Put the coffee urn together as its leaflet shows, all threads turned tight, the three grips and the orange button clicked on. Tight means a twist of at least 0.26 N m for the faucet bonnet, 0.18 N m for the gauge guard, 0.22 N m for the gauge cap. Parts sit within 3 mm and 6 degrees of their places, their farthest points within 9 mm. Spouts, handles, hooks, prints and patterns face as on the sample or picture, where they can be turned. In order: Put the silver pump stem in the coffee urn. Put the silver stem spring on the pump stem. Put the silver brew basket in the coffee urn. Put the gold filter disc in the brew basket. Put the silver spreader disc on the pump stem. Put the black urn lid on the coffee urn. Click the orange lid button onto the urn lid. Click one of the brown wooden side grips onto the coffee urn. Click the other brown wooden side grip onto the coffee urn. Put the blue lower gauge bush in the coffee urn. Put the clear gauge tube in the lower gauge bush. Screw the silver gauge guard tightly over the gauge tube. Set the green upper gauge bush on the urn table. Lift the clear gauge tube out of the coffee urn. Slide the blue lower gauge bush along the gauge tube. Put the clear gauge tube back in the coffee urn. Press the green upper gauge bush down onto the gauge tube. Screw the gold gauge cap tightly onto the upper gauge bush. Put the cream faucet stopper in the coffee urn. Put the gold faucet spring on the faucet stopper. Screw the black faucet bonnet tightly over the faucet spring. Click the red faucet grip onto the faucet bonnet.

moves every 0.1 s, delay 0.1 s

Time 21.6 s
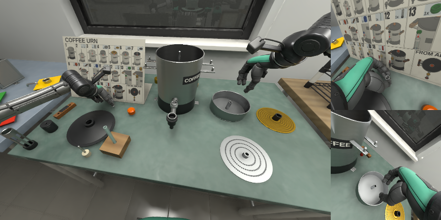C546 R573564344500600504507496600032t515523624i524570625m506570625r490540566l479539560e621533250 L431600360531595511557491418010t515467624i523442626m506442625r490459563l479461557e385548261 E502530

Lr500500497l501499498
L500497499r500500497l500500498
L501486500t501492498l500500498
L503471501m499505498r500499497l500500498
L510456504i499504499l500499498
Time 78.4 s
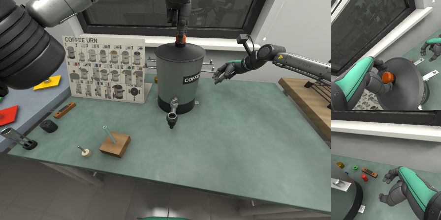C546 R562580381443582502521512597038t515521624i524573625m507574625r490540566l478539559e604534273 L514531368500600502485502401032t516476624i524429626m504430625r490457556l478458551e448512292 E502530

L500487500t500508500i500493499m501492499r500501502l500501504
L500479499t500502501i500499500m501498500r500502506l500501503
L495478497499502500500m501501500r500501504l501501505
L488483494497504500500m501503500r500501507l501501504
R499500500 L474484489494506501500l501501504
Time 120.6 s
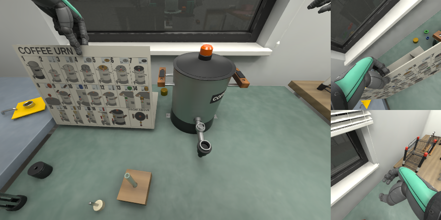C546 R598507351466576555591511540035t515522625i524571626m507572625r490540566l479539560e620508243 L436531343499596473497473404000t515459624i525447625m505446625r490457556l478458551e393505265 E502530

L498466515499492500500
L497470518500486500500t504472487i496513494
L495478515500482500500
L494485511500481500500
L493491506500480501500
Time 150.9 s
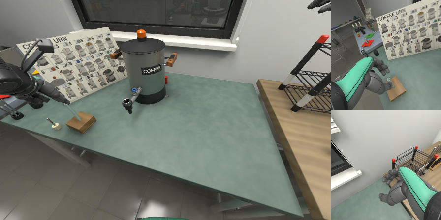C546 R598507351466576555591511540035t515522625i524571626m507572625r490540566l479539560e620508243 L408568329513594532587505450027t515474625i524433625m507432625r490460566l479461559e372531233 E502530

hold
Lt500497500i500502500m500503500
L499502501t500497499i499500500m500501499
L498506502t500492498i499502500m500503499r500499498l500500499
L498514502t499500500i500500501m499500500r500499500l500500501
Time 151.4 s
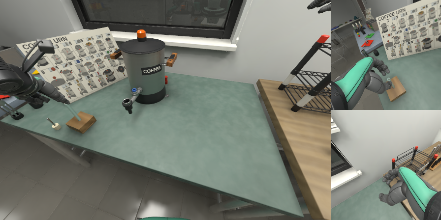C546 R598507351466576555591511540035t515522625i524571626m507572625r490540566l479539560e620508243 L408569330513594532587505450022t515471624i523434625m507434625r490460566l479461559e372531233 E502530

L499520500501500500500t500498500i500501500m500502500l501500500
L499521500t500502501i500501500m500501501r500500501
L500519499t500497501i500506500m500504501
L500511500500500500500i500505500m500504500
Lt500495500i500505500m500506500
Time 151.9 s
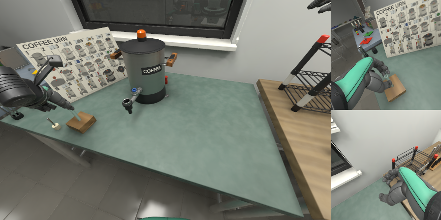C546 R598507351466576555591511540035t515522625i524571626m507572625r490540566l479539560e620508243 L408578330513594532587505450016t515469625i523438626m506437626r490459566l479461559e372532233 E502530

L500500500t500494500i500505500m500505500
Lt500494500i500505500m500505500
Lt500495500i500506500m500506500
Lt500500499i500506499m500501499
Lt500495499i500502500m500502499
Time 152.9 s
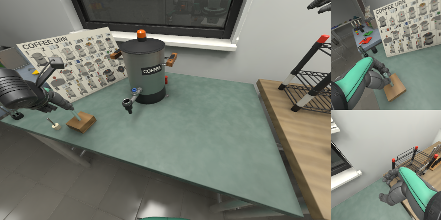C546 R598507351466576555591511540035t515522625i524571626m507572625r490540566l479539560e620508243 L408579330513594532587505450003t516461625i524445626m507442626r490460563l479461557e372532233 E502530

L500482500r500500497l501499498
L500472500r500500497l501499498
L501467500
L504469501r500499497l500500498
L510473503499501500500
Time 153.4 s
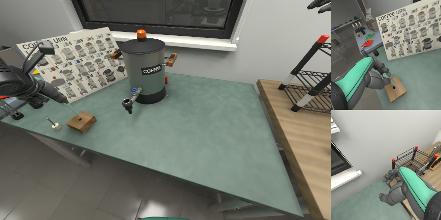C546 R598507351466576555591511540035t515522625i524571626m507572625r490540566l479539560e620508244 L408568330513594532587505450003t516462625i524445625m506443626r490460559l479460554e372531233 E502530

L521476507498501501500e506484524
Re500499499 L534473512497500501500m500506497r499499499l500499499e511474536
L544472514497500501500e518467543
L550475515497500502500
L553479516497500502500t500488496r500499499l500499499
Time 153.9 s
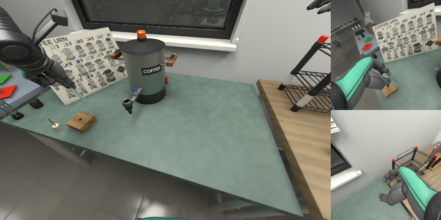C546 R598507351467576555591511540035t515522625i524571626m507572625r490540566l479539560e620508243 L422555335512595528586504450003t516462625i524445625m506443626r490458557l479459552e377521246 E502530

L554482518497500501500t500487496m500507497
L554486520497500501500t500486495i499505498
L554489522497500501500e545478542
L553493524497500501500m499508496e548481538
L551494526498500501500e548486533
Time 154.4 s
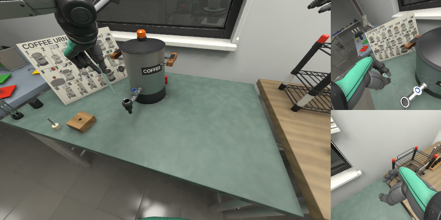C546 R598507351467576555591511540035t515522625i524571626m507572625r490540566l479539560e620508243 L449548344509597523586504450002t516461625i524445625m507443626r490457556l478458551e395509270 E502530

L544498524e543493527
L534500519499501500500
L521502512
L509501506
hold
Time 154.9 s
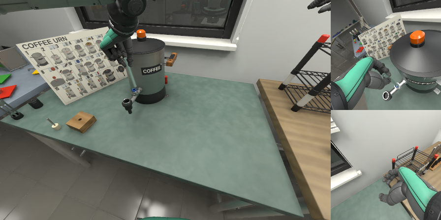C546 R598507351466576555591511540035t515522625i524571626m507572625r490540566l479539560e620508243 L467548354508598519586503449001t516460625i524446625m506443626r490457556l478458551e414505282 E502530

hold
hold
hold
Lt499489496
L500500499499500502500
L501502498499500505500
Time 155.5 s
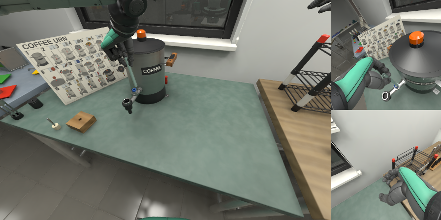C546 R598507351466576555591511540035t515522625i524571626m507572625r490540566l479539560e620508243 L467548354508598520586503449001t516460625i524446625m506443626r490457556l478458551e415505282 E502530

L502504498498500507500
L502504499498500507500
L500503499498499505500
L500501499
hold
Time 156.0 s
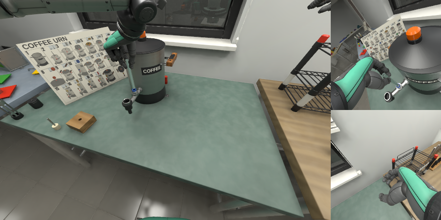C546 R598507351466576555591511540035t515522625i524571626m507572625r490540566l479539560e620508243 L467549353498599517586510449001t516461625i524446625m506443626r490457556l478458551e419504284 E502530

hold
L500502500
L499504500
L499505499
L499504499
L500504500
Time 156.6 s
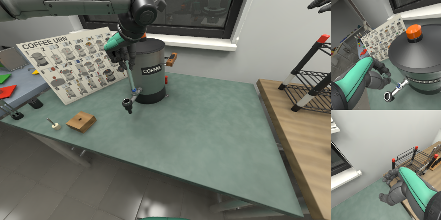C546 R598507351466576555591511540035t515522625i524571626m507572625r490540566l479539560e620508243 L467551353498599517586510449001t516461625i524446625m506443626r490457556l478458551e419505284 E502530

L500504500
L500503500
hold
hold
L500503500
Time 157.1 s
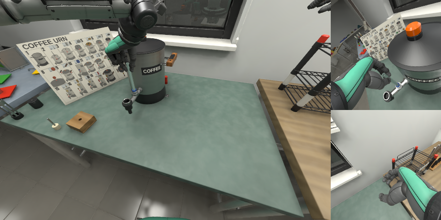C546 R598507351466576555591511540035t515522625i524571626m507572625r490540566l479539560e620508243 L467552353498599517586510449001t516461625i524446625m506443626r490457556l478458551e419506285 E502530

L500506500499500500500
L500508500
L500509501
L500509501
L500509500
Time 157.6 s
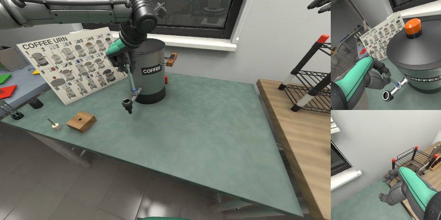C546 R598507351466576555591511540035t515522625i524571626m507572625r490540566l479539560e620508243 L467554354498599516586510449001t516460624i524446625m506443626r490457556l478458551e419507285 E502530

hold
hold
hold
E508497
Lt498489496i499503499 E530490
E556481
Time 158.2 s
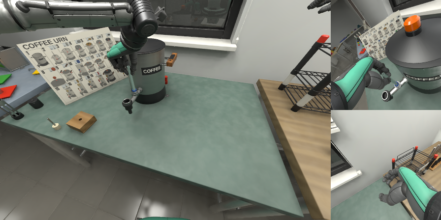C546 R598507350467576556591511540035t515522625i524571626m507572625r490540566l479539560e620508243 L467556354498599516585510449001t516460624i524447625m506442626r490457556l478458551e419507286 E502530

E572476
E565478
hold
hold
hold
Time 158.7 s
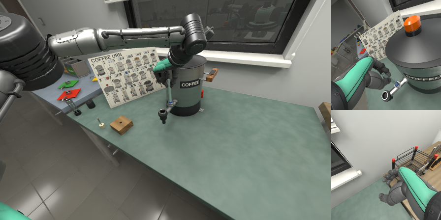C540 R628510318483576563598511514035t515522625i524571626m507572625r490540566l479539560e619510209 L503558357503599516568510428001t516460624i524446625m506442626r490457556l478458551e438510305 E519525

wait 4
Lt499494498i499502500m500505498
L500501500t500499500i500501500m500501500
Lt500501500i500499500m500499500
L500500500t500501500i500498500m500498500
L500499500t500502500i500497500m500498500
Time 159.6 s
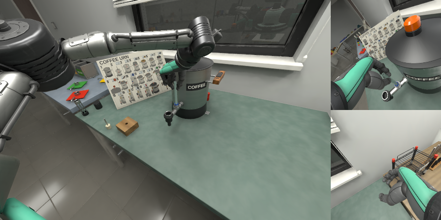C539 R630510315484576563599511512035t515522625i524571626m507572625r490540566l479539560e619511206 L506558357503599516567510426004t516462625i524446625m506441626r490457556l478458551e439510306 E520524

L500496500t500502500i500497500m500498500e500495498
L500486500t500509500i500491500m500492500r500502502l500501501
L499476499t499503500i500497500m500498500r500501504l500500503
L496472499500501501500t499506499i500494500m500495499r500501504l501502505
L489475499499501501500t500509499i500491500m500492499l500501503
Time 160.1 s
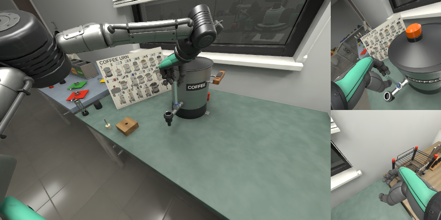C539 R630510315484576563599511512035t515522625i524571626m507572625r490540566l479539560e619511206 L506552357503599516567510426016t515468625i524438625m506435626r490459559l478459553e440507305 E520524

L473479500t500515500i500485500m500487500r500500504l501502503
L457482501498500500500i500489500m500491500l501502503e462495491
L446488503498500500500r500499503l501501503e455499489
L442493506498501501500r500500502e454503487
L442499509498501501500e454509486
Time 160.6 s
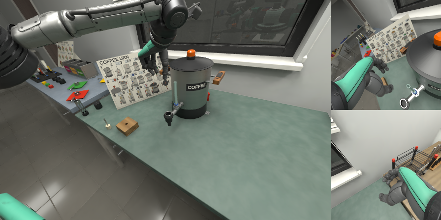C539 R630510315484576563599511512035t515522625i524571626m507572625r490540566l479539560e619511206 L488543357502599514566509425044t515483625i524424625m506423625r490459564l479461559e426505301 E520524

L443502512498500501500r500501501l500500501e458513486
L443505514r500501501e463514486
L443507515498499501500e465514484
L444508516e469514484
L445510516499500501500e472515484
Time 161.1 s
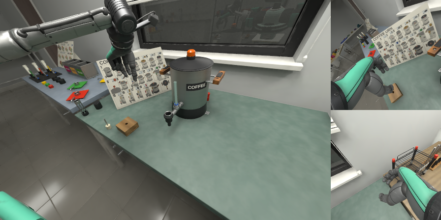C539 R630510315484576563599511512035t515522625i524571626m507572625r490540566l479539560e619511206 L459545364501599510566507425045t515483625i524424625m506423625r490460566l479461560e406511293 E520524

L445513517499500501500
L445514517499500501500
L445515517499500501500
L446516516499499501500
L447516516499499501500
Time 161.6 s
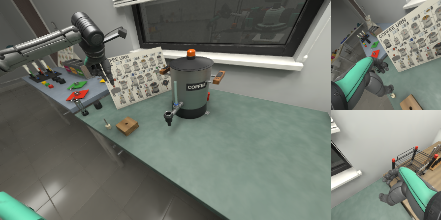C539 R630510315484576563599511512035t515522625i524571626m507572625r490540566l479539560e619511206 L431551372500600508565506425045t515483625i524424625m506423625r490460566l479461560e393519286 E520524

L447518516
L446518515499500501500e491508490
L446519514
L447518514499499500500
L447521513
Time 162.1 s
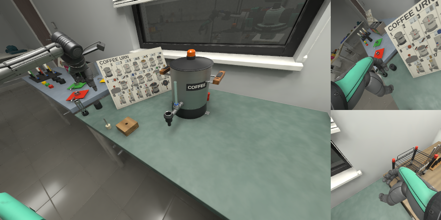C539 R630510315484576563599511512035t515522625i524571626m507572625r490540566l479539560e619511206 L404561380499600506566505425045t515483625i524424625m506423625r490460566l479461560e387525281 E520524

L447521512499500501500
L447522510
L448521508500500501500
L450521506500499501500
L459519504
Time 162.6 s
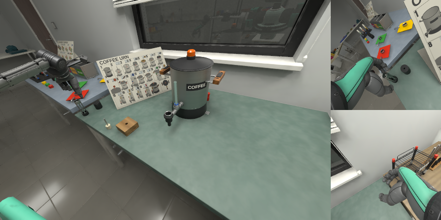C539 R630510315484576563599511512035t515522625i524571626m507572625r490540566l479539560e619511206 L377572385498600503566504425045t515483625i524424625m506423625r490460566l479461560e386529280 E520524

L471516503500500501500e502500504
L485509502
L495501501500500500500
hold
hold
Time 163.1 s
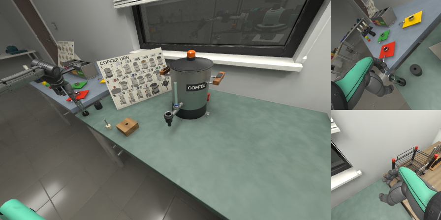C539 R630510315484576563599511511035t515522625i524571626m507572625r490540566l479539560e619511206 L367578387497600502566503425045t515483625i524424625m506423625r490460566l479461560e387530281 E520524

hold
L501503503t500499500m500501500
L502506505501499500500t500494499i500502500m500502500l500500499
L502511504t500497500l500499500
L500513502t500497500
L499514500t500493499i499504500m500504499r500500499l500500499
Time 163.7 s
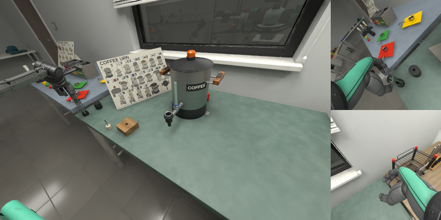C539 R630510315484576563599511512035t515522625i524571626m507572625r490540566l479539560e619511206 L367580388497600503567504426040t515480624i524425625m506425625r490460566l479461559e388530283 E520524

L500511500t500496500i500504500m500504500r500500501l500501500
L500507500t500497500i500504500m500504500
Lt500498500i500504500m500504500r500500501
L500500499t500497500i500504500m500504500
Lt500497500i500504500m500504500
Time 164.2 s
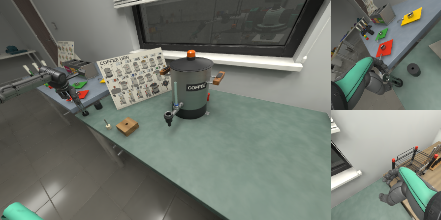C539 R630510315484576563599511512035t515522625i524571626m507572625r490540566l479539560e619511206 L367585388498600503567504426029t515475624i524431625m506430625r490460567l478462559e388531283 E520524

Lt499500500i500504500m500504500
Lt500502500i500505500m500499500
Li500505500
Lt500496500i500501500m500501500r500500499
Lt501489498i499501499m500505499r500500498l501499498
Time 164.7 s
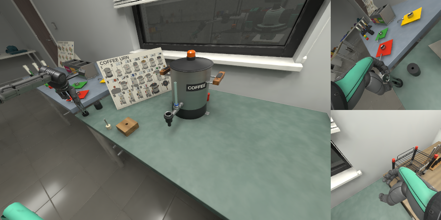C539 R630510315484576563599511512035t515522625i524571626m507572625r490540566l479539560e619511206 L367585388498600503567504426027t515476624i524436626m506432625r490460567l478462560e388531283 E520524

Lr500500497
Li499504499r500500497l501499497
L501495500t501490497i499506498m500505498r500500497
L503488500m500506498r500500497l500500498
L512481498t501489497i500507498m500507498r500500497l500500498
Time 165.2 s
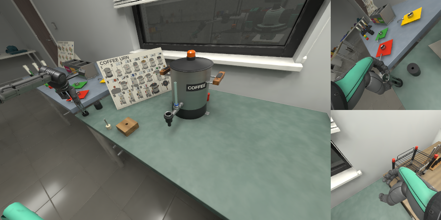C539 R630510315484576563599511512035t515522625i524571626m507572625r490540566l479539560e619511206 L367585388497600503567504426024t515473624i523435625m506433625r490460563l479460556e388531283 E520524

L524479496500499500500t501488497r500500497l500500498
L537478494t501487497r500500497l500499498
L546477493t501485496m500507497r500499497l500499498
Re500501500 L552477492499500499500t501483496i498507498m500508497l500499498e501491500
L554477491l500499498
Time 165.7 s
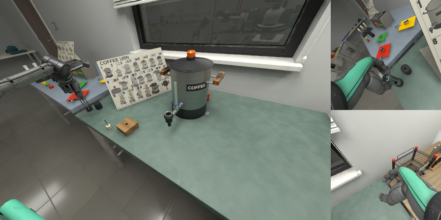C539 R630510315484576563599511511035t515522625i524571626m507572625r490540566l479539560e619511206 L381575386497600503568505426023t515473624i524436625m506434625r490460558l479459553e387529281 E520524

L554477491499501500500r499499499
L555478490
L555479490
L555480489499501499500r500498499e511488509
L555479489499502499500e513484510
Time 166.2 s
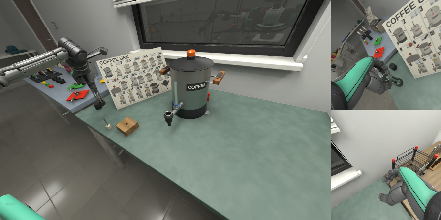C539 R630510315484576563599511512035t515522625i524571626m507572625r490540566l479539560e619511206 L408563381497600503567504426023t515473624i524436625m506434625r490459557l478458551e390525283 E520524

L555479488
L555480487499502500500
L555480487
L554480487500502500500
L554480487e525482514
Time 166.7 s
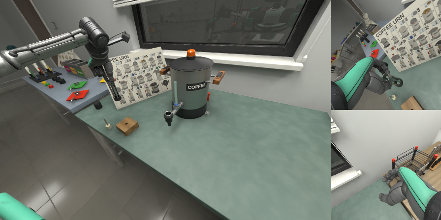C539 R630510315484576563599511511035t515522625i524571626m507572625r490540566l479539560e619511206 L435553375497600502565504424023t515473624i523436625m506434625r490457556l478458551e397517290 E520524

L554479487e529480514
L554478487499501499500e531480513
L554479487e534482513
L554478487e535483511
L553477487e538483510
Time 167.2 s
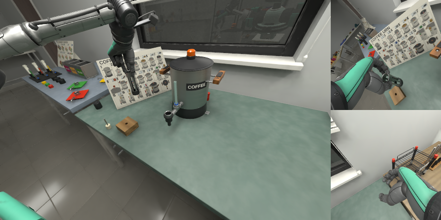C539 R630510315484576563599511511035t515522625i524571626m507572625r490540566l479539560e619511206 L462543368498600502564503423023t515473624i523436625m506434625r490457556l478458551e412508296 E520524

L553477487e542484509
L553476488e544484506
L552477488500499500500e547479500
L547478489e544479496
L540481491501498500500e539481492
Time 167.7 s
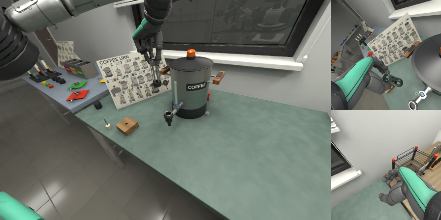C539 R630510315484576563599511511035t515522625i524571626m507572625r490540566l479539560e619511206 L489532362498600502564503423023t515473624i523436625m506434625r490457556l478458551e433499300 E520524

L531487493e533487493
L525490494500498499500e527491494
L517494496
L508497498
hold
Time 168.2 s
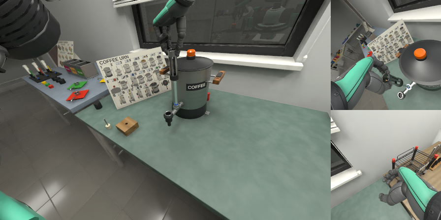C539 R630510315484576563599511512035t515522625i524571626m507572625r490540566l479539560e619511206 L505526359498600502566502425023t515473624i523436625m506434625r490457556l478458551e449493297 E520524

L499499500
hold
hold
hold
L500503498500499501500
L500508497500499502500
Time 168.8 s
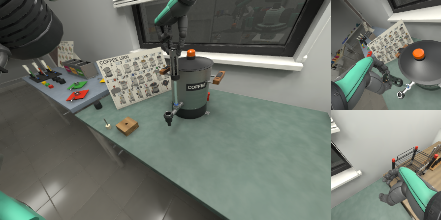C539 R630510315484576563599511512035t515522625i524571626m507572625r490540566l479539560e619511206 L505526359498600502566502425023t515473624i523436625m506434625r490457556l478458551e450493297 E520524

L501512497500500502500
L500513499
L500519500
L500525500
L500530500
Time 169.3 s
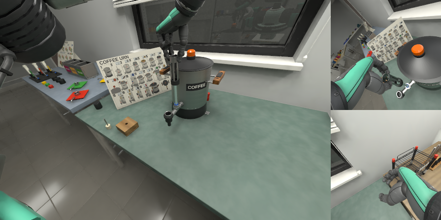C539 R630510315484576563599511512035t515522625i524571626m507572625r490540566l479539560e619511206 L505532358496600502566504425023t515473624i523436625m506434625r490457556l478458551e449495298 E520524

L500532501e496508505
L500534500
L500533500
L500529500
L500525500
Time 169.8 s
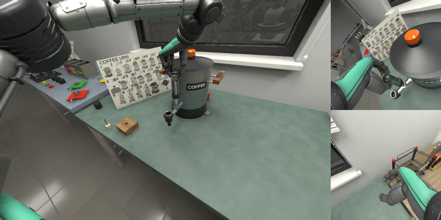C539 R630510315484576563599511512035t515522625i524571626m507572625r490540566l479539560e619511206 L506548358496600502566504425023t515473624i523436625m506434625r490457556l478458551e447500301 E520524

L500519499
L500514499
L500508500t500484495m499509497
L500505500
L500505500
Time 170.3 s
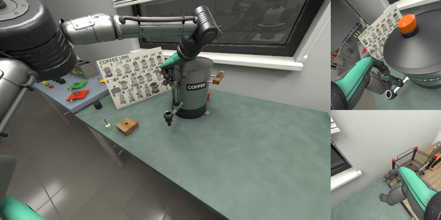C539 R630510315484576563599511512035t515522625i524571626m507572625r490540566l479539560e619511206 L506557358497600502566504425022t515472624i523436625m506434625r490457556l478458551e446504303 E520524

L500505500499500501500
hold
hold
L500501500
L500498500
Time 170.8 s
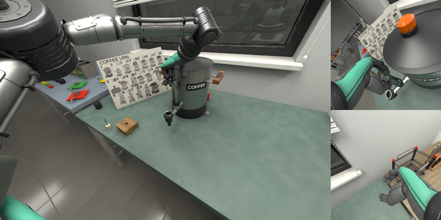C539 R630510315484576563599511512035t515522625i524571626m507572625r490540566l479539560e619511206 L506557358496600502566504425022t515472624i523436625m506434625r490457556l478458551e446504304 E520524

L499498500499500499500
L499498499
L499499498
L500500498
L500502500
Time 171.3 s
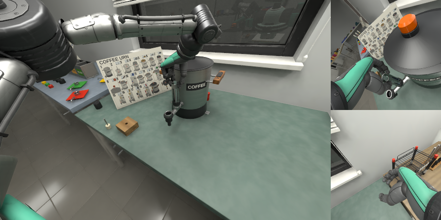C539 R630510315484576563599511512035t515522625i524571626m507572625r490540566l479539560e619511206 L506556358497600501567503425022t515472624i523436625m506434625r490457556l478458551e446504303 E520524

L500503500
L500504500
L500503500
L499502500
L499503500
